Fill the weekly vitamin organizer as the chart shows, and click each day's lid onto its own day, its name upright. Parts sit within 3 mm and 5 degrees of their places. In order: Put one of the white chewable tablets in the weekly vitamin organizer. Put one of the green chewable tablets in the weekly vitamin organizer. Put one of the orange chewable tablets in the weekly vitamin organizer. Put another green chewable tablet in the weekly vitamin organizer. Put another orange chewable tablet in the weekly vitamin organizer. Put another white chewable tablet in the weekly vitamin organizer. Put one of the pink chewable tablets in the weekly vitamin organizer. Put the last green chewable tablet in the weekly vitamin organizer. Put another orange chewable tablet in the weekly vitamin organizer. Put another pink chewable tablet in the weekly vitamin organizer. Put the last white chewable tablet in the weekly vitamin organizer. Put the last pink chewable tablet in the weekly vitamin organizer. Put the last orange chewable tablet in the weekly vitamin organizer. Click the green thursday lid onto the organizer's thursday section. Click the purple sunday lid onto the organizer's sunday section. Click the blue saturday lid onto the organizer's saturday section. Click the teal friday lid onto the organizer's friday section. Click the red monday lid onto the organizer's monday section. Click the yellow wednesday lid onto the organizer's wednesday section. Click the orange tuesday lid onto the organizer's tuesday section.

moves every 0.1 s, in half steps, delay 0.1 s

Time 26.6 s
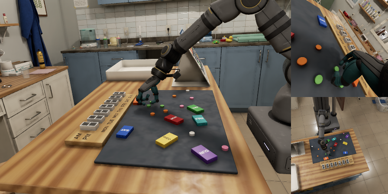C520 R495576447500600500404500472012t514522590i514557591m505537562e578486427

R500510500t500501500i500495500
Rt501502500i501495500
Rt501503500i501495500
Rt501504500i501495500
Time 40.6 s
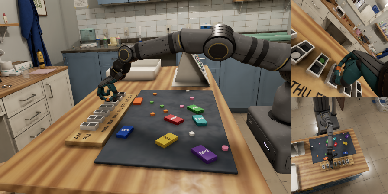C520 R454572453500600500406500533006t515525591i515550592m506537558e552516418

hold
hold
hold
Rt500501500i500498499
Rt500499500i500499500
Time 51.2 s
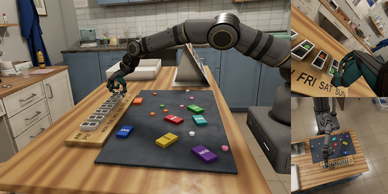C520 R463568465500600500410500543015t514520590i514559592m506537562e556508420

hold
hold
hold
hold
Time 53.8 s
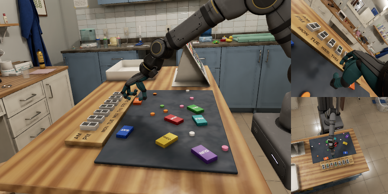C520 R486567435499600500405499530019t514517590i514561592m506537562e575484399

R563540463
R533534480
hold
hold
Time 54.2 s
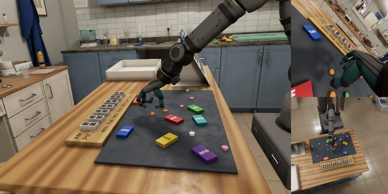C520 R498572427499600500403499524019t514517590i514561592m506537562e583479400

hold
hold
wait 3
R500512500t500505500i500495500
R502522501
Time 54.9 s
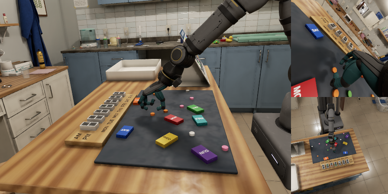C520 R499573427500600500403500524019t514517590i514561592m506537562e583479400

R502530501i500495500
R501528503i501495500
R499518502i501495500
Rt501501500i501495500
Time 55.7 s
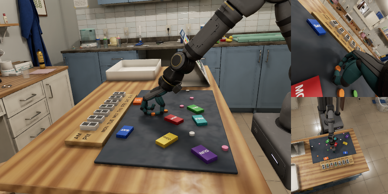C520 R499578427500600500403500524007t515524591i515550592m506537562e581480402

Rt500501499i500498498m500500498
R500502500m500500497
Rt500503499i500497499
Rm500500498
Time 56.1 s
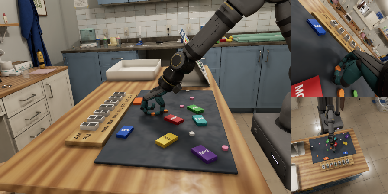C520 R499578427500600500403500524006t514524590i515549591m506537560e581480402

hold
hold
R496476500
R485452495500498500500
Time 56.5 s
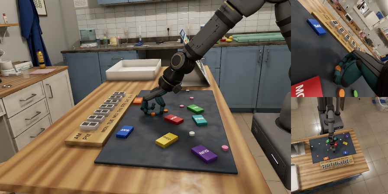C520 R499578427500600500403500524006t514525590i515550592m506537559e581480402

R447434480500496500500
R405434463500494500500
R364452446501492498500
R340474435501492498500
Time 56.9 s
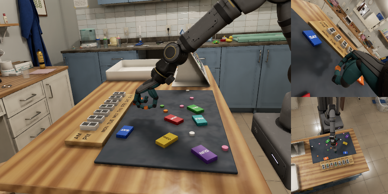C520 R491569423500600499402500522006t514525590i515550592m506537559e580480398

R328488429500490500500
R322496427501490503500
R332500429501490503500
R349504437501490503500
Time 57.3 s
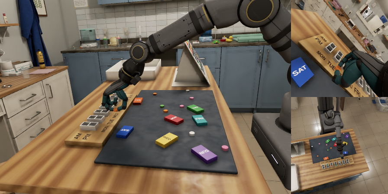C520 R465567413501600500401501517006t514525590i515550592m506537559e565492392

R383512448
R416520463
R451518477
hold
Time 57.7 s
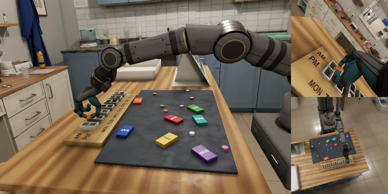C520 R447568405501600501401501514006t514525590i515550592m506537559e551513392

R490506498
R497502501
hold
hold
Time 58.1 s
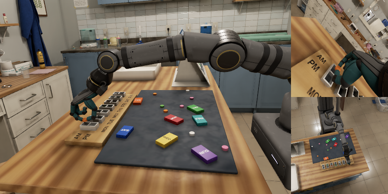C520 R445570404500600500401500513006t514525590i515550592m506537559e549519394

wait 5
R502498501
hold
hold
hold
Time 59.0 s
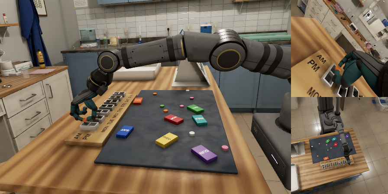C520 R445570404500600500401500513006t514525590i515550592m506537559e549518393

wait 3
R499504502
R499510502
R498514504
R499514502
hold
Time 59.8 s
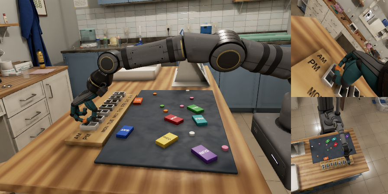C520 R445571404500600500401500513006t514525590i515550592m506537559e549519393

hold
hold
hold
Rt500501500m500500499
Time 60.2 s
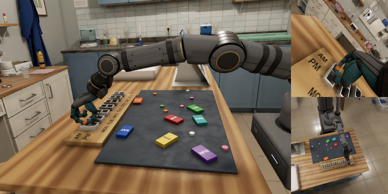C520 R445572404500600500401500513006t514525590i515550592m506537559e549519394

Ri500499500
Rt500499500i500501500m500500501
Rt500499500m500500501
Rt500498500i500502500
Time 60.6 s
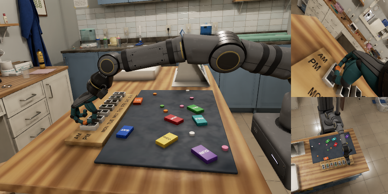C520 R445572404500600500401500513007t514525591i515551592m506537558e549519394

Rt500497500i500503500
Rt499494500i499508500
Rt499496500i499507499m500500502
Rt500499500m500500503
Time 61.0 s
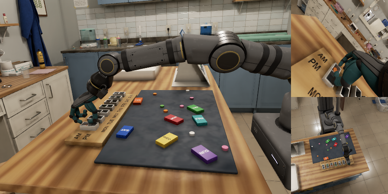C520 R445572404500600500401500513014t514520591i515555592m506537559e549519394

hold
hold
hold
R511482501500496500500t500497500i500503500m499500501
R527466499498492499500
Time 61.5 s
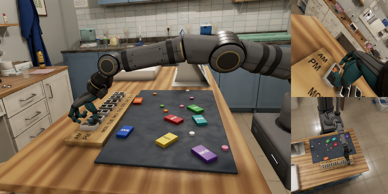C520 R445572404500600500401500513015t514520591i514559591m506537562e549519394

R561464493498474499500
R595472485498454499500e567370502
R625486476500436500500
R643492471500426500500
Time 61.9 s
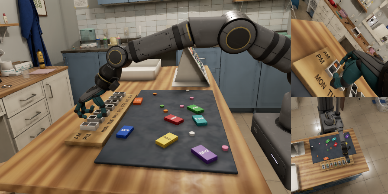C520 R454567403500600500400500499019t514517591i514562591m505537562e554507393

R651496468500420500500
R654496467500418500500
R654496467500416500500
R654498467500416500500
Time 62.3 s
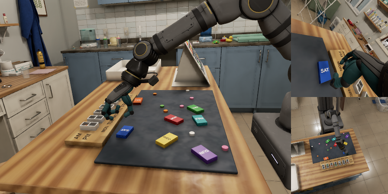C520 R476567399500600500408500460020t514517591i514562591m505537562e568489400

R653498469498416499500
R652498471499418497500
R651498473499418497500
R649500472499418497500
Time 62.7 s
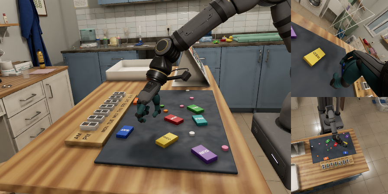C520 R499567394499600501434500425020t514517591i514562591m505537562e580481404

R642508475499422497500
R627518477499430497500
R598530484499450497500
R567538489
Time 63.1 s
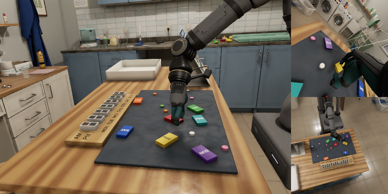C520 R520568390499600501468501405020t514517591i514562591m505537562e589477403

R536532494499486497500
R516520499
hold
hold
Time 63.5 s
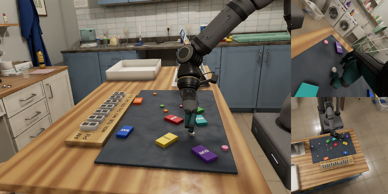C520 R527573389500600500477500403020t514517591i514562591m505537562e590477403

R500500500498500499500
hold
hold
R499500502
hold
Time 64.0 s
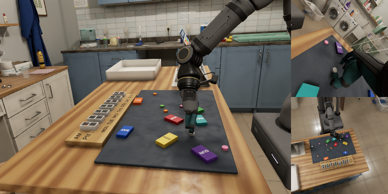C520 R527573389500600500477500403020t514517591i514562591m505537562e589477404

hold
hold
hold
R497500501
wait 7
R500512500t500505500i500495500
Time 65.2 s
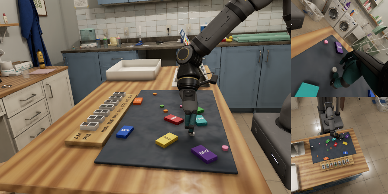C520 R527573389500600500477500403020t514517591i514562591m505537562e589477404

R500524500
R501530498i500495500
R500528500i500495500
R500518500t500502500i500495500
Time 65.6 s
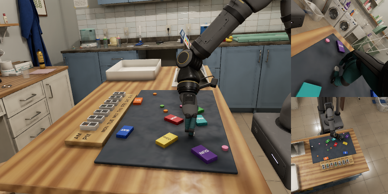C520 R527576389500600500477500403013t514522591i514557591m505537562e588478404

R500510500i500495500
Rt501502500i501495500
Rt501503500i501495500
Rt500503500i500495500
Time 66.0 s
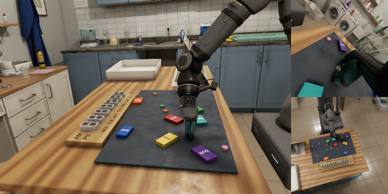C520 R527578389500600500477500403008t515524591i515552592m505536562e586478405

R499500502t500499500i500499500
Rt500501499i500498499m500500499
Rm500500497
Rt500503499i500497499
Rm500500497
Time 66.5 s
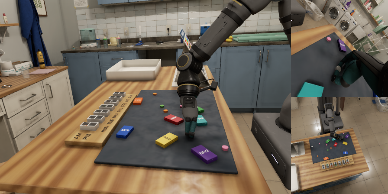C520 R527578389500600500477500403007t515524591i515550592m505536561e586478405

hold
Rm500500498
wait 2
R495476502
R485452504500504500500
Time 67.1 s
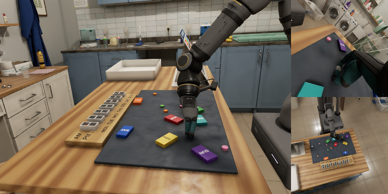C520 R527578389500600500477500403006t515525591i515550592m505537558e586478405

R454436509500520500500
R420436516500540500500
R391454520500560500500
R372472525500572500500
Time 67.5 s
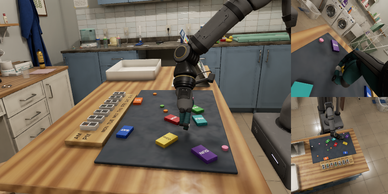C520 R521570390500600500469500405006t515525591i515550592m505537557e588477404

R365486526499578502500
R359494528499582502500
R358498527499582502500
R358500527499584502500
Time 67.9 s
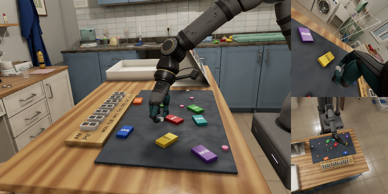C520 R502567393501600500436501423006t515525591i515550592m505537557e582480405

R358500527501584503500
R358500527501584503500
R358500527501582503500
R358500527501582503500
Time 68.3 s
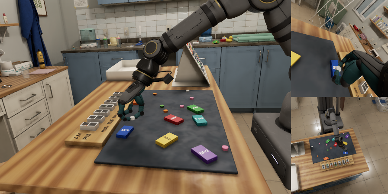C520 R481567398502600499409501458006t515525591i515550592m505537557e572486402

R366500524501578503500
R378502521503570503500
R404512513503552503500
R430520508503534503500
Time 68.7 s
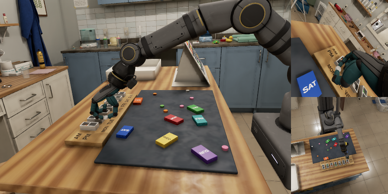C520 R460567402502600498400502498006t515525591i515550592m505537557e559498393

R459520503
hold
hold
hold
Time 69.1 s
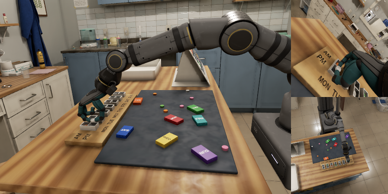C520 R451570403501600499401501512006t515525591i515550592m505537557e553508390

hold
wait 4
R501502503
R501506503
R501510503
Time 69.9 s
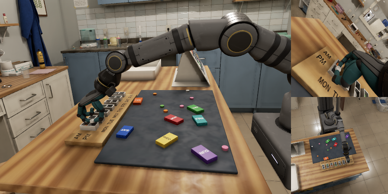C520 R451570403500600500401500513006t515525591i515550592m505537557e553508390

R499510502
hold
hold
hold
